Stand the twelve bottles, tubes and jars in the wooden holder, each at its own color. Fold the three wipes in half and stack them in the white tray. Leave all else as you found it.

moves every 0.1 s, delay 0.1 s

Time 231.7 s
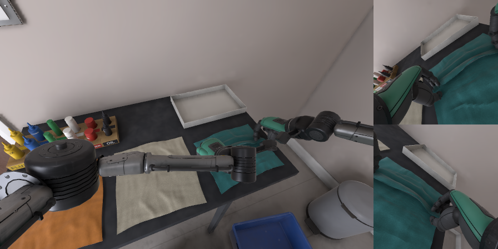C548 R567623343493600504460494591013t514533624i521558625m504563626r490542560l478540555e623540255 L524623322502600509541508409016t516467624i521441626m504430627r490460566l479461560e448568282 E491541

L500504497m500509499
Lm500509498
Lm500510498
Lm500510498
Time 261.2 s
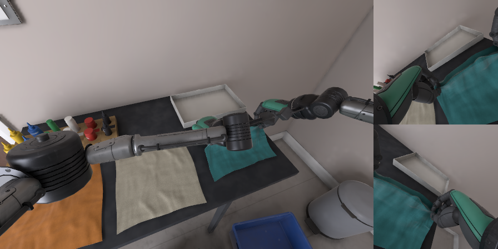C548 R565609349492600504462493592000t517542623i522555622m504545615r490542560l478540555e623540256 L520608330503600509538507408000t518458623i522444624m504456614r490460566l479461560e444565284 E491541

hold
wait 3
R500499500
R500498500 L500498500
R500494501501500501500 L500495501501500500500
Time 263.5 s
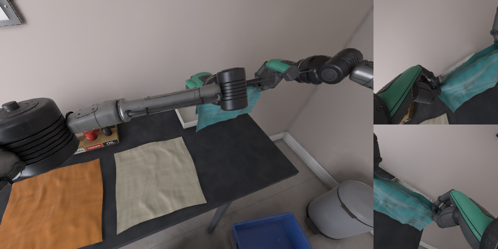C548 R559580369482594529468466589000t517542623i522555622m504545615r490542560l478540555e621541262 L513580352495594534532534411000t518458623i522444624m504456614r490460566l479461560e440549289 E491541

R497495510503500502500 L497496510503500501500
R498498504502500501500 L498498504
R500499501
hold
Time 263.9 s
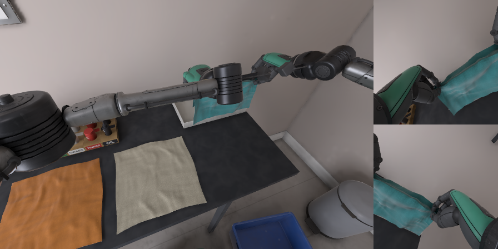C548 R558579373480592533469462587000t517542623i522555622m504545615r490542560l478540555e620542264 L512579356494592538532537413000t518458623i522444624m504456614r490460566l479461560e440549290 E491541

hold
hold
hold
hold
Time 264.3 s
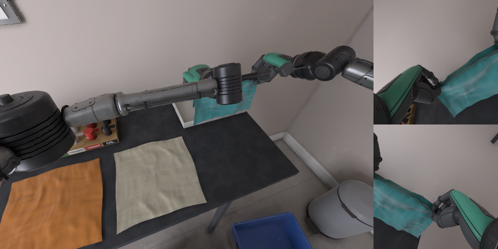C548 R558579373480592533469462587000t517542623i522555622m504545615r490542560l478540555e620542263 L512579356494592538532538413000t518458623i522444624m504456614r490460566l479461560e440549290 E491541

hold
hold
hold
hold
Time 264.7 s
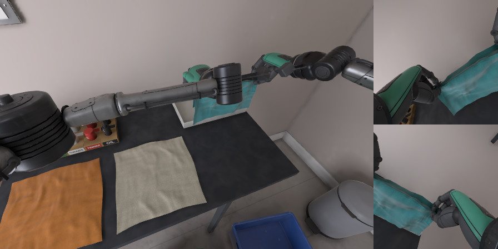C548 R558579373480592533469462587000t517542623i522555622m504545615r490542560l478540555e620542263 L512579356494592538532538413000t518458623i522444624m504456614r490460566l479461560e440549290 E491541

hold
hold
hold
hold
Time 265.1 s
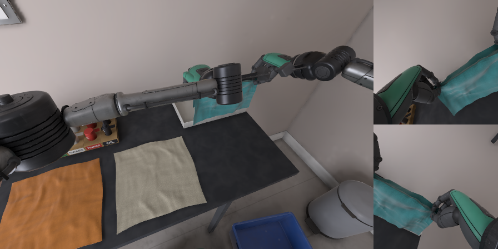C548 R558579373480592533469462587000t517542623i522555622m504545615r490542560l478540555e620542263 L512579356494592538532537413000t518458623i522444624m504456614r490460566l479461560e440549290 E491541

hold
hold
hold
R498500504 L499500504501500500500
R497500509 L497499509
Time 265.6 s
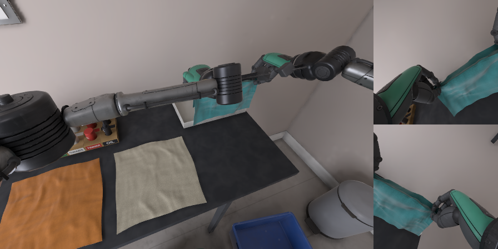C548 R558579374480592533469462587000t517542623i522555622m504545615r490542560l478540555e619542264 L512579357494592538532538413000t518458623i522444624m504456614r490460566l479461560e440549290 E491541

R494500516501500500500 L494499516501500501500
R492500521502500500500e490506517 L491499521502500501500
R490500524503500501500 L491499524
R490499524 L491498525503500500500
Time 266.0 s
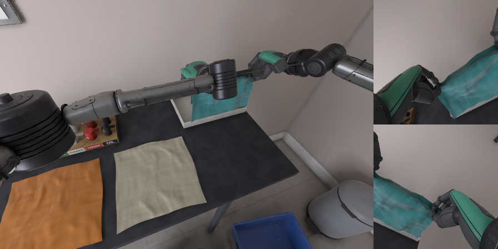C548 R555579380480592535469461586000t517542623i522555622m504545615r490542560l478540555e615545271 L509579364493592539531540414000t518458623i522444624m504456614r490460566l479461560e440548290 E491541

R491500524502501500500 L491498524503500501500
R492499525503501500500 L491498524503500501500e502494501
R491500525503500501500 L491498524
R491500524503500501500 L491498524502500500500
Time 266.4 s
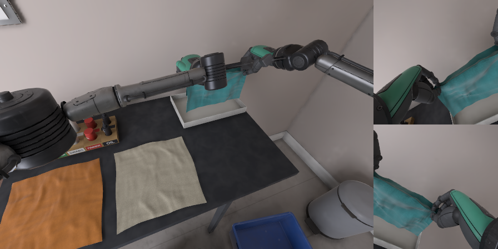C548 R552579391479590538470458585000t517542623i522555622m504545615r490542560l478540555e609549279 L505578374492590543531543415000t518458623i522444624m504456614r490460566l479461560e441546290 E491541

R491500524 L490499524503500500500
R491499524502500500500 L490498525503501501500
R491500524503500501500 L491498525503501501500
R491500525 L491498524503500501500
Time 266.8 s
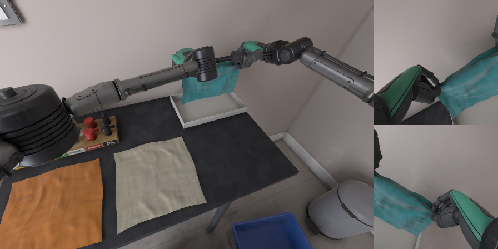C548 R548579402478589540470455584000t517542623i522555622m504545615r490542560l478540555e601551287 L501578385491589545530546416000t518458623i522444624m504456614r490460566l479461560e444546290 E491541

R492500525503501500500 L491498524
R491501524503500500500 L491499524502500500500
R492504522 L491503523503500500500
R493509520502500501500 L492508521503500501500
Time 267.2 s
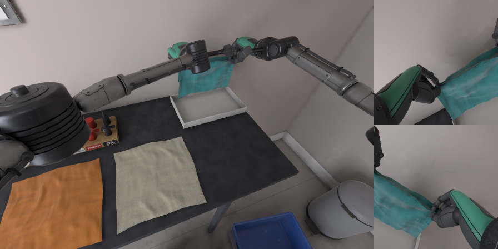C548 R544580412477587543470452582000t517542623i522555622m504545615r490542560l478540555e591553294 L498578396490587548529548417000t518458623i522444624m504456614r490460566l479461560e450545290 E491541

R495516514 L495516514
R498521507501501500500 L497521507
R500519502 L499519502
R500513500 L500513500
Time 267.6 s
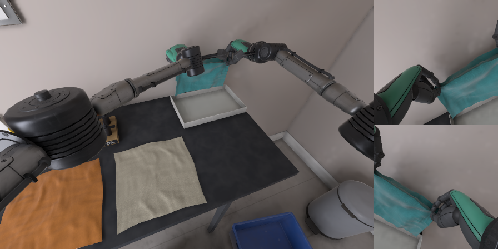C548 R542588417477587544471451582000t517542623i522555622m504545615r490542560l478540555e585555296 L496585401490587549529550418000t518458623i522444624m504456614r490460566l479461560e455548289 E491541

R500505500 L500506499
R500501500
hold
hold
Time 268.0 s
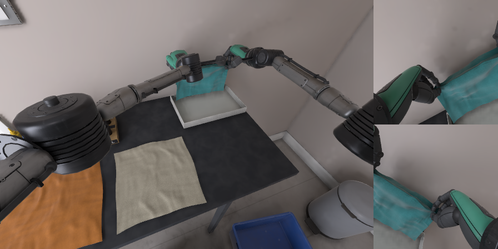C548 R542589418477587544471450582000t517542623i522555622m504545615r490542560l478540555e585556296 L496587401490586549529550418000t518458623i522444624m504456614r490460566l479461560e456549289 E491541

hold
hold
hold
hold
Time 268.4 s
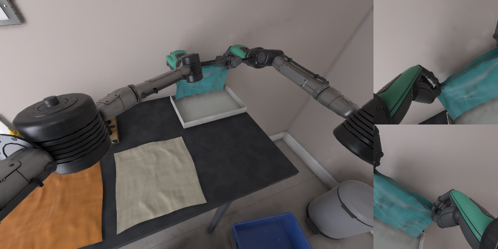C548 R542589418477587544471450582000t517542623i522555622m504545615r490542560l478540555e585556296 L496587401490586549529550418000t518458623i522444624m504456614r490460566l479461560e456549289 E491541

hold
hold
hold
hold
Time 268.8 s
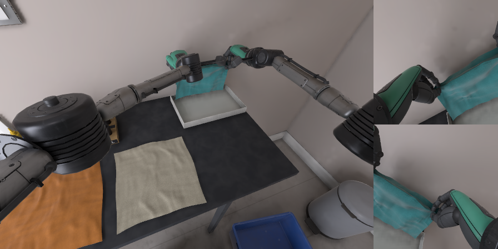C548 R542589418477587544471450582000t517542623i522555622m504545615r490542560l478540555e585556296 L496587401490586549529550418000t518458623i522444624m504456614r490460566l479461560e456549289 E491541

R501502499 L501503499
R503506497 L503506497
R504509495500499500500 L505508495
R504509494e507502496 L506509494e500501500
